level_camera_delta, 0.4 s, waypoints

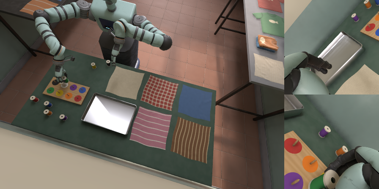R -469 854 493, 0 100 0, -24 1 -97, 24, tips 13 20 104, 18 57 105, 4 56 106. L -116 740 595, 0 100 0, 26 0 96, 81, tips 13 10 103, 18 -89 104, 3 -89 105. Base. Camera 1754, 7 91 42, 100 -8 0

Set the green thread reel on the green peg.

R382520461499510500485t501516496i499489497m500494498 L500500500500500500500 B500500500
